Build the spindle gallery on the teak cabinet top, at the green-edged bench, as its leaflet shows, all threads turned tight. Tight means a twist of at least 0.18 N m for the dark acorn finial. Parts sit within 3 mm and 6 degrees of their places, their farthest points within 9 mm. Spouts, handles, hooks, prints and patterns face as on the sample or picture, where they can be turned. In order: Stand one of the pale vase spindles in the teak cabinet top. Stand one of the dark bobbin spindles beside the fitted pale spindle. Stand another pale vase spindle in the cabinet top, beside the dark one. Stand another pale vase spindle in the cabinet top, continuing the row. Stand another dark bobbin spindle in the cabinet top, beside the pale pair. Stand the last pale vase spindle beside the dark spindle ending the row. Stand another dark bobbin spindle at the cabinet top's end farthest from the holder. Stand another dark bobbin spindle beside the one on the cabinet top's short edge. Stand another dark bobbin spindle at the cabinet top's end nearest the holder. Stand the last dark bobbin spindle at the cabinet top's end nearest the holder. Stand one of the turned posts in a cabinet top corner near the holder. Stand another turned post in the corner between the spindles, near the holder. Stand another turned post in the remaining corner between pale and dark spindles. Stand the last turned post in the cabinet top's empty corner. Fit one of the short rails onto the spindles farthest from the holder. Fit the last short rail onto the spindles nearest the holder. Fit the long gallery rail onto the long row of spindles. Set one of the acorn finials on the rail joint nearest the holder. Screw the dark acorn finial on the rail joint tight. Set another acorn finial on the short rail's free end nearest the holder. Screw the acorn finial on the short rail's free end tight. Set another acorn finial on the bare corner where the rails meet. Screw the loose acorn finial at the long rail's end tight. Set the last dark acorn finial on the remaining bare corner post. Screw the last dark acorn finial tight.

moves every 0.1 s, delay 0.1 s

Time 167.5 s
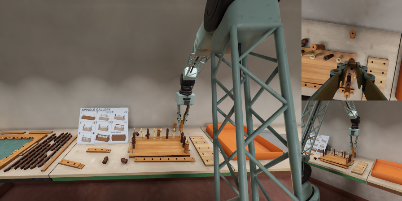C520 R564612428500600501600500503025e553464327 E479520

R500529500
R500528499
R500523500
R500518500
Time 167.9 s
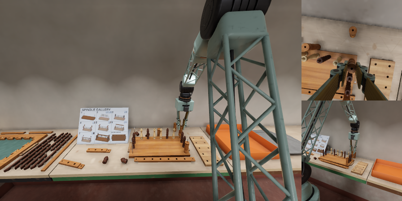C520 R564624428500600501600500503025e554467333 E479520

R500513500
R500511500
R500506500
hold
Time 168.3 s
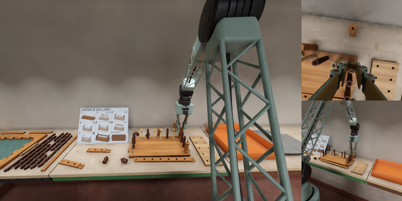C520 R564630428500600501600500503025e554469337 E479520

hold
hold
R500500500500500501514
hold
R500500500500500500500
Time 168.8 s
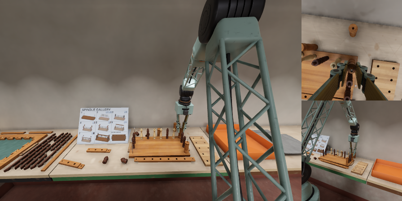C520 R564630428499600501600501503026e554469337 E479520

hold
R500499500
R500493500
R499484500500500500510
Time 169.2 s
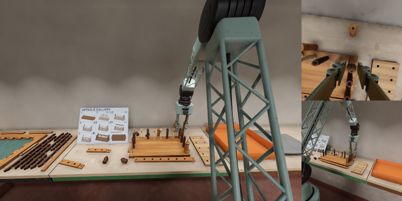C520 R564630428499600501600501503040e554469337 E479520

R496471500
R489464502
R473471505
R458486509499500500500
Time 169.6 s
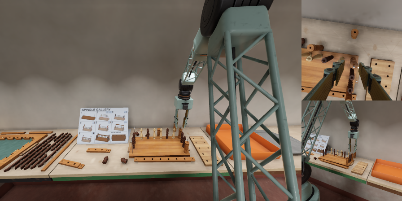C520 R561617429499600502600501503050e553466331 E479520

R450499510
R448505510499500500500
R448510510
R448512511
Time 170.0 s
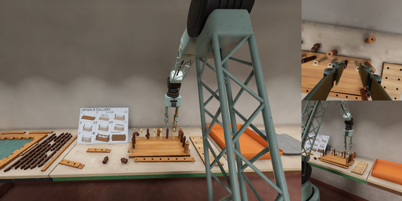C520 R540617432501600500600499503050e544467333 E479520

R452513510
R457515509
R471518505
R485516503
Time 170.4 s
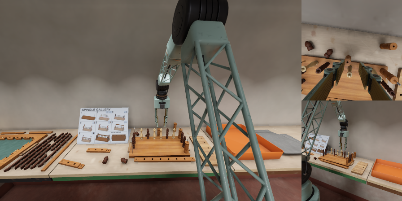C520 R521622436501600500600499503050e534471339 E479520

R495510501
hold
hold
hold
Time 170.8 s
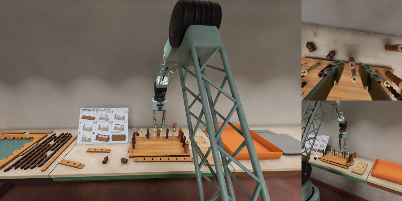C520 R518626437500600500600500503050e532473342 E479520

R500505500500500500500
R500510500
R500514500
R500514499
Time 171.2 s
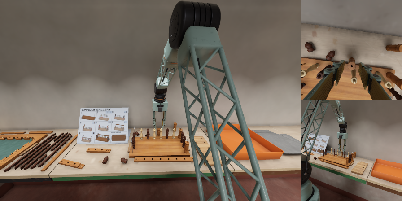C520 R518629437500600500600500503050e532473342 E479520

R500514500
R500512500500500500460
R500507500500500500460
R500503500500500500460
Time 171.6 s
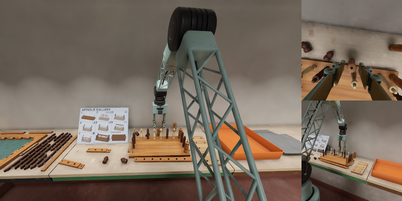C520 R518634437500600500600500503050e532475345 E479520

R500501500500500500460
hold
R500500500
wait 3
R500493500
R500484500
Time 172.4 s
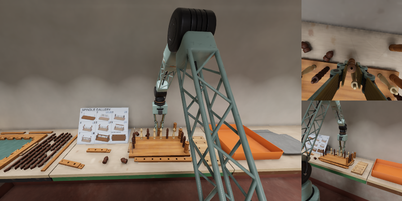C520 R518634437500600500600500503025e532475346 E479520

R500471500
R500461500
R498453500
R494452499
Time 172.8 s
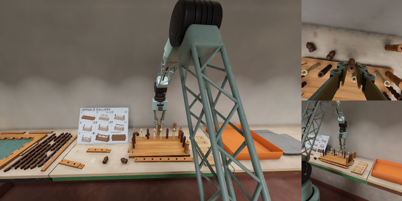C520 R518623437500600500600500503025e533471340 E479520

R483457497
R471463493
R461473491
R454482490
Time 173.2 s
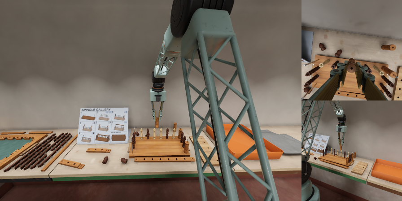C520 R512605435500600501600500503025e531467331 E479520

R451490490
R451494489
R450496490
R450498490
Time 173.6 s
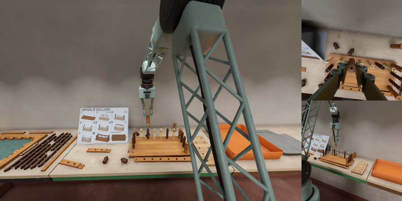C520 R492599431502600500600498503025e523466328 E479520

R453498490
R458498490
R468499493
R479500496
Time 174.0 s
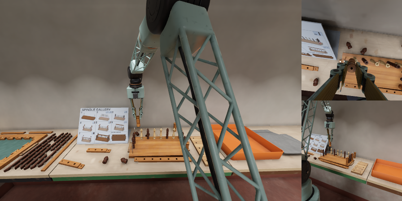C520 R472598426502600500600498503025e514467326 E479520

R490500498
R497500499
hold
hold
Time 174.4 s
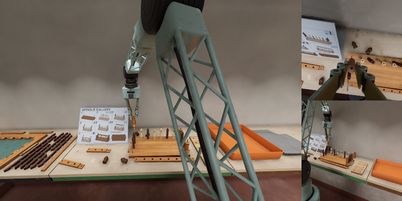C520 R466597425501600500600499503025e512467326 E479520

hold
hold
R500504500
R500509500499500500500
R500510501
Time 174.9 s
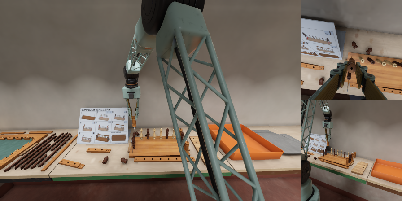C520 R467598425500600500600500503025e512467327 E479520

R500508500
R500504500
hold
hold
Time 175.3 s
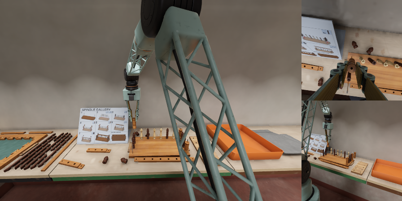C520 R467601425500600499600500503025e512468328 E479520

hold
R500506500
R500514499
R499523500
R500528500
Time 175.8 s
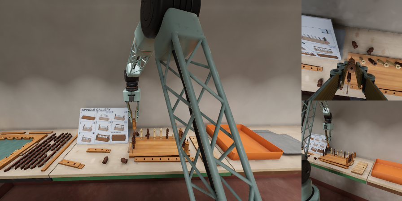C520 R467604425500600499600500503026e511469329 E479520

R500533501
R500530500
R500529500
R500529500
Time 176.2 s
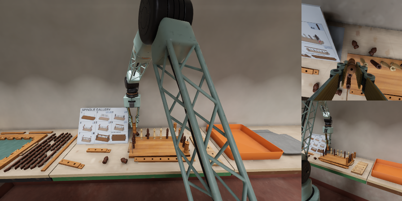C520 R466616425500600499600500503025e509472334 E479520

R500523500
R500518500
R500513500
R500510500
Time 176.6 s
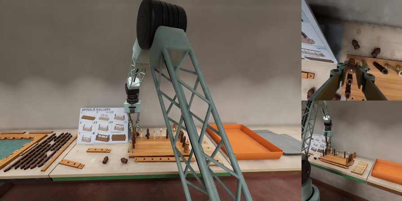C520 R467627425500600499600500503025e507475338 E479520

hold
R500502500
hold
hold
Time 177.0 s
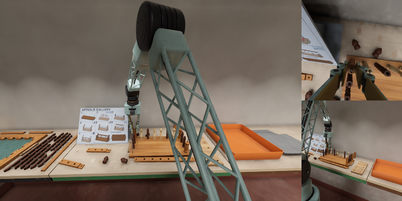C520 R467630425500600499600500503025e506476339 E479520

R500500500500500500514
hold
hold
hold
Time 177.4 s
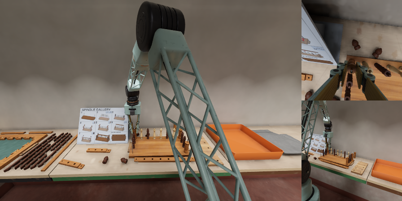C520 R467630425500600499600500503031e506476339 E479520

hold
hold
R500495500
R500487500
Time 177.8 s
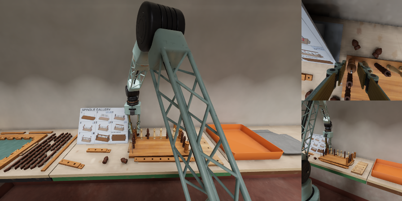C520 R467630425500600499600500503039e506476339 E479520

R503475501501500500510
R508465503
R520466507501500500500
R536478513501500500500
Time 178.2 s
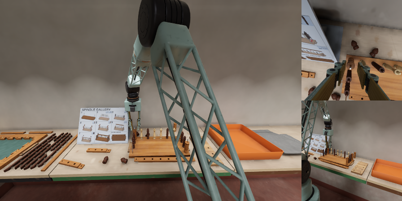C520 R468620426500600500600500503042e509473335 E479520

R548493517501500500500
R552503519501500500500
R552507519502500500500
R553508519502500499500
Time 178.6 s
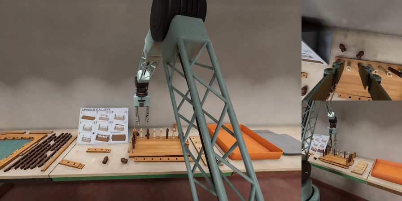C520 R486615432499600502600501503050e519470335 E479520

R553507518503500498500
R552508519503500498500
R552508518503500499500
R552508519503500499500
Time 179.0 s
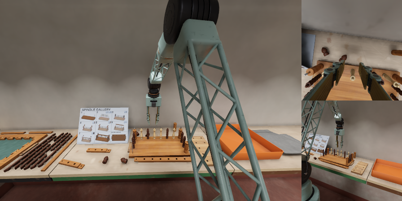C520 R508618440499600505600501503050e529471338 E479520

R552508519
R552508519503500498500
R552509519
R552507518503500498500
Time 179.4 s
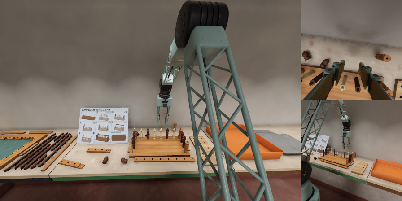C520 R530622448498600507600502503050e539473343 E479520

R551508519503500498500
R549507517
R541507515503501498500
R530506511
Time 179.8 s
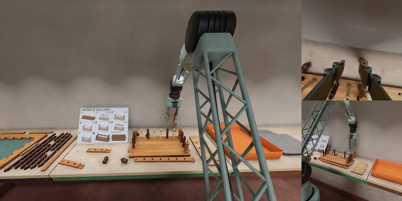C520 R551624456498599510600501504050e549476348 E479520

R517502506
R507501503501500499500
hold
hold
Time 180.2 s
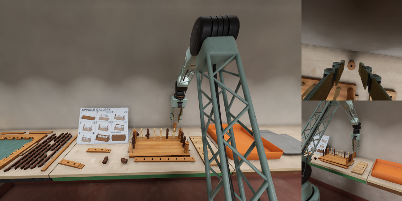C520 R560626459499599512600501503050e553478350 E479520

hold
R499505500
R499510500
R499514500
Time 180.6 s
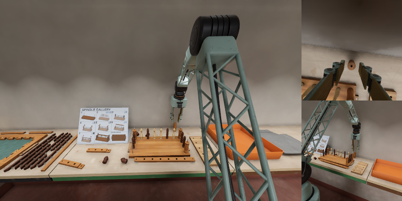C520 R560626459499599512600500503050e553478350 E479520

R499515499
R500514500
R500512500500500499460
R500506500500500499460
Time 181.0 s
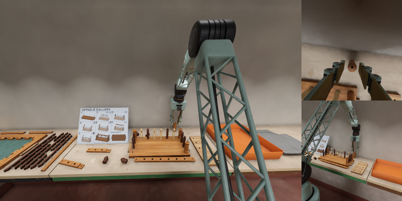C520 R560633459499599512600500503050e553480353 E479520

R500503500500500500460
R501501500500500500460
hold
hold
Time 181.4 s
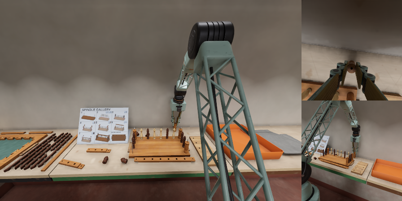C520 R560634459500599512600500503026e553480354 E479520

hold
hold
R499492500
R499481499
R496465496
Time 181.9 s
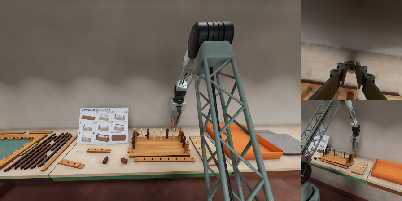C520 R560634459500599512600500503025e552480353 E479520

R491456493
R483453487
R476456482
R469462476
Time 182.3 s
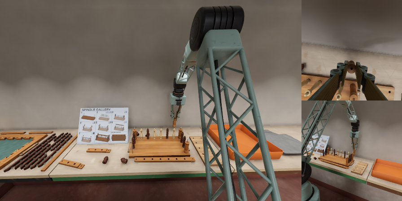C520 R556617456500599513600499503025e550473343 E479520

R463469471
R459477469
R458482468
R456487467
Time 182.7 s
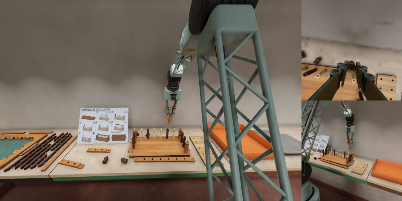C520 R541603445501599513600499503025e543465329 E479520

R455490466
R455493465
R455495465
R455496465
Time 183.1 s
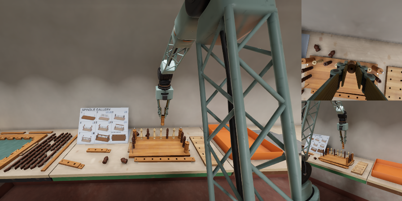C520 R525598432502599513600498503025e536459316 E479520

R454496465
R454496466
R455497466
R455496465
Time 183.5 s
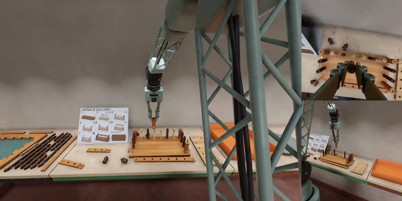C520 R504596416502599513600498502025e531456305 E479520

R455496465
R454496465
R455497466
R456499467
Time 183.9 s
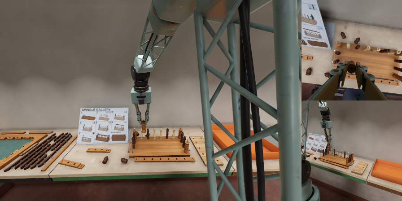C520 R485594401502599513600498503025e527453296 E479520

R460503470
R471509478
R484513487
R494511495
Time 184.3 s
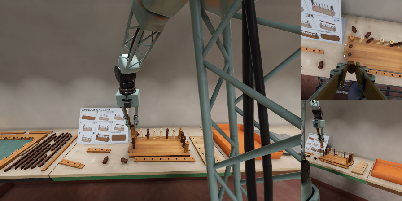C520 R469595389502599513600498503025e523453291 E479520

hold
hold
hold
R499504501
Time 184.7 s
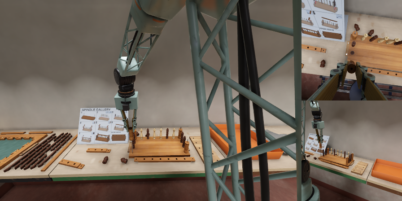C520 R468598388500599512600500503025e522453292 E479520

R499508501
R500510501
R500508500
R500505500500500501500
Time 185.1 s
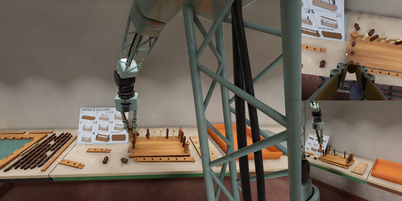C520 R467600388500599512600499503025e521454294 E479520

hold
hold
hold
R500506500
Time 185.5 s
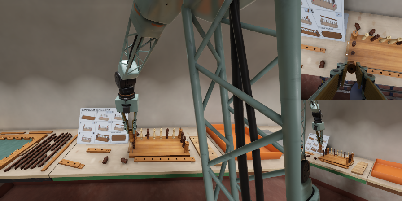C520 R467602388499599512600500503025e521454294 E479520

R500514500
R500523500
R500527500
R500530500
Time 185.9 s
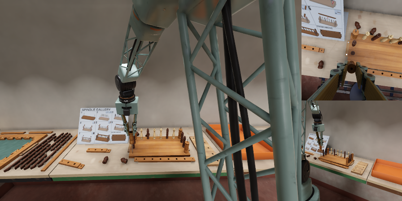C520 R467607388500599511600500503025e519455297 E479520

R499529500
R500529499
R500529500
R500523500
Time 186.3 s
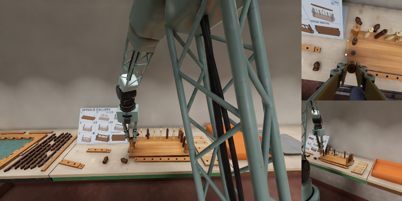C520 R467620388500599511600500503025e515457304 E479520

R500518500500500500500
R500513500
R500510500
R500506500
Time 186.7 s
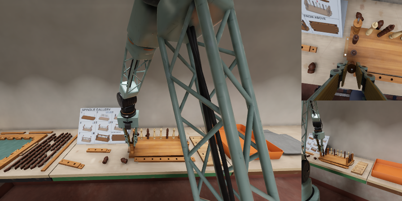C520 R467628388500599512600500503025e512460308 E479520

hold
hold
R500501500500500500513
R500499500
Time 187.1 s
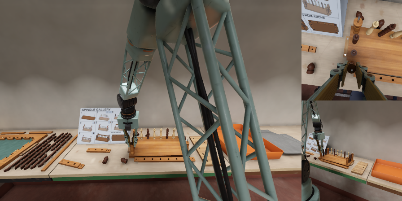C520 R467629388500599512600500503025e511460309 E479520

R500492500
R500481500500500500514
R500467500
R498459500500501500500
